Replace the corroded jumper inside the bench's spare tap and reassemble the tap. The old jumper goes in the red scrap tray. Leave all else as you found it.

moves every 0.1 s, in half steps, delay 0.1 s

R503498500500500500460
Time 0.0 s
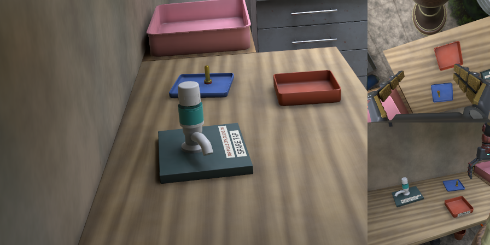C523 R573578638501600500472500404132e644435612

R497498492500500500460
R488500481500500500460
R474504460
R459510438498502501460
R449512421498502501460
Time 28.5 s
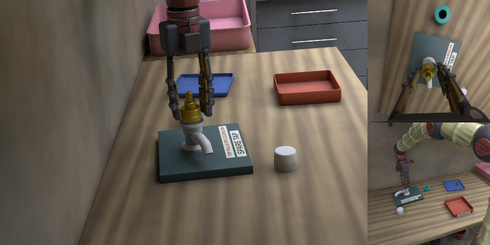C523 R493612532500600500595500532049e584497564

R504496502497618500500
R502494503497618500500
R504494502500616500500
R503496500499616498500
R503496500499618498500
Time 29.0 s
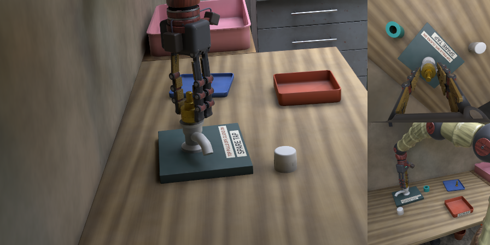C523 R493612533500600500576500435049e584497564

R502496503499618498500
R502494503500618500500
R504496502498618501500
R506496501497618500500
R504496502497618500500
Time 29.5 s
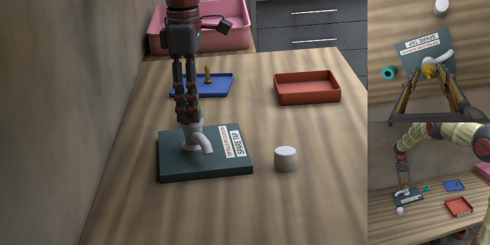C523 R493612532499600500472500404049e584497564

R501496502499618498500
R503496500499616498500
R504496502499616498500
R504494502500618500500
R504494502500618500500
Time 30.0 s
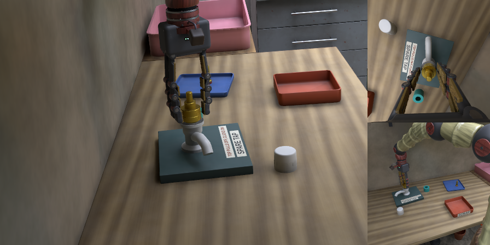C523 R493612532500600500403500476049e584498564

R506496501498618501500
R504496502497618500500
R504496502497618500500
R501494502500610500500
R504496502500570500500
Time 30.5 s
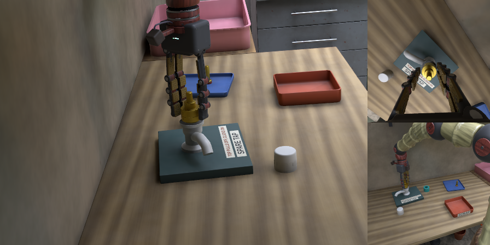C523 R493612532500600500430500572049e584497564

R503496500500528500500
R504496502
R504496502500500500460
R504496502500500500460
R504496502498500501460
hold
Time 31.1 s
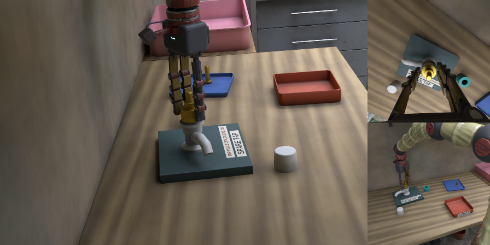C523 R493612532500600500447500585049e584497564

R504494502500500500460
R503494500500500500460
R503494500500500500490
R503494500500500500490
R503494500500500500490
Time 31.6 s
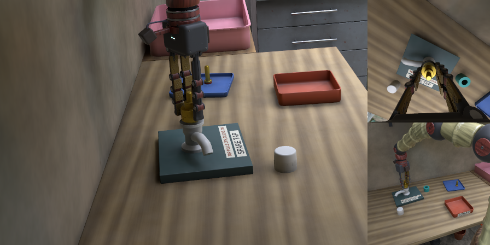C523 R493612533500600500447500585039e584497564

hold
hold
hold
hold
hold
R503494500500454503500
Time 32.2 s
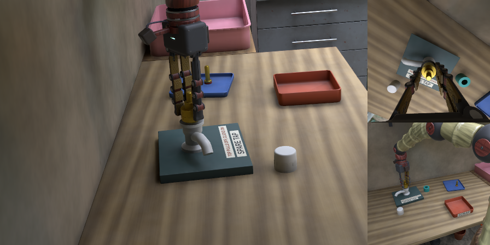C523 R493612533500600500447500585038e584498564

R503494500500408503500
R504494502501384502500
R504494502501382502500
R506494501501382502500
R506494501501382502500
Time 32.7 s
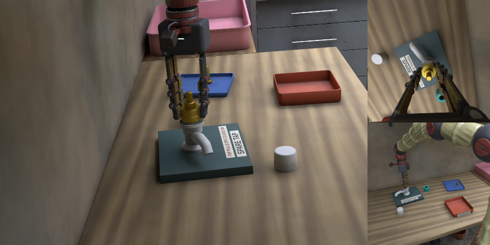C523 R493612533500600500402500519038e584497564

R506494501501382502500
R506494501500382503500
R506494501500382503500
R506492501500382503500
R506492501501382502500
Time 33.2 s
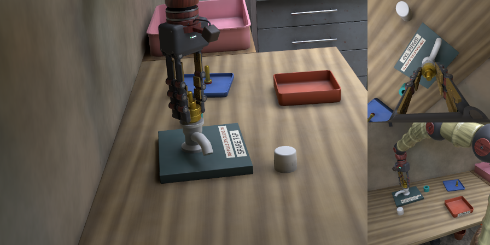C523 R493612533500600500434500425038e584497564

R506492501500382500500
R506492501500382500500
R506492501500382500500
R507492499503382500500
R507492499503382500500
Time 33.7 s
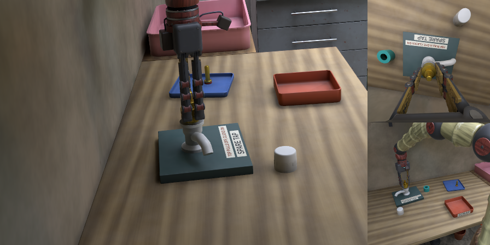C523 R493612532500600499532500405038e584497564

R508492501503382500500
R507492502501382502500
R507492502501382502500
R507492502502382503500
R507492502502382503500
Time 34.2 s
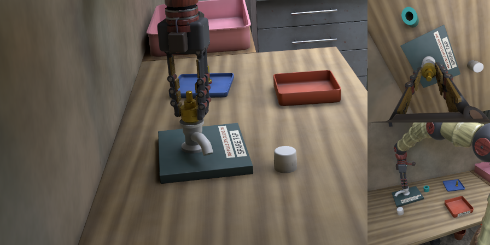C523 R493612532500600499595500469038e584497564

R507492502502382503500
R507492502501382502500
R507490502501382502500
R507490502501382502500
R507490502501382502500
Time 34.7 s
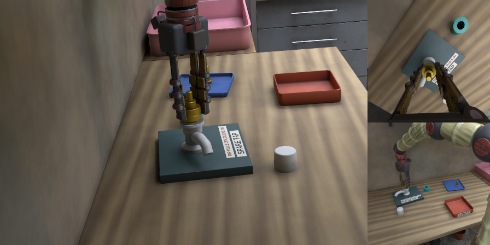C523 R493612532500600500574500567038e584497564

R507490502501382502500
R507490502501390502511
R505490504501428502500
hold
R504490502500496500500
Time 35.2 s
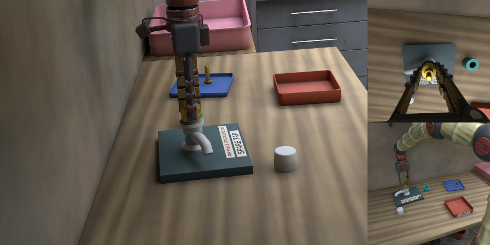C523 R493612532500600500490500599038e585496564

hold
R504494502
hold
hold
R501496502500508500500
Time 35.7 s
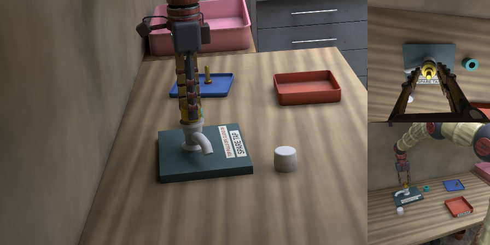C523 R493611532500600500490500599049e585497564

R504496502500546500500
R504496502500588500500
R504496502499612498500
R504496502497618500500
R504496502498618501500
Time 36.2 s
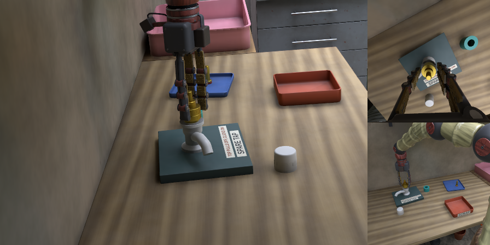C523 R493611532500600500540500592049e584497564

R504496502500618500500
R503494500499618498500
R504496502499618498500
R502496503499616498500
R504496502500616500500
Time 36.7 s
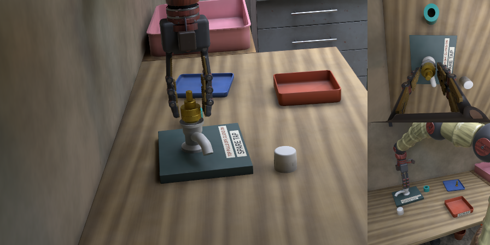C523 R493611532500600500600500501049e584497564

R504496502498618501500
R504496502497618500500
R504496502497618500500
R501496502499618498500
R503496500499618498500
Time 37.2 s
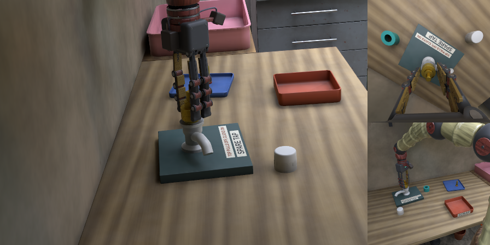C523 R493611532500600500552500414049e585497564

R504496502499618498500
R504496502500618500500
R504496502500616500500
R504496502497616500500
R504496502497618500500
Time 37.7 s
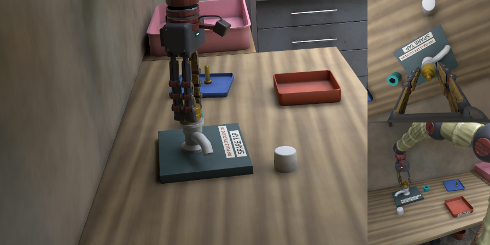C523 R493611532500600500462500408049e584497564

R504496502497618500500
R503496500500618500500
R504496502499618498500
R504496502499618498500
R504496502497618500500
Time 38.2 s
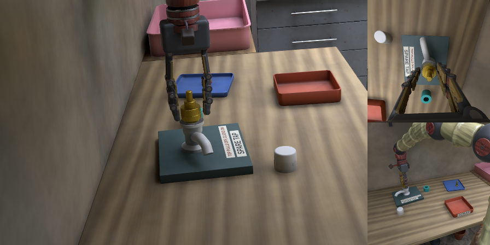C523 R493612532500600500400500497049e584497564

R504496502498616501500
R504496502500616500500
R503496500500610500500
R503496500500572500500
R503496500500530500500
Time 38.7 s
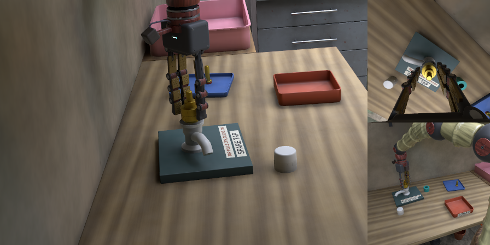C523 R493612532500600500443500582049e584497564

Re490512497
R504496502498500501460
R504496502498498501460
R502496503500498500460
hold
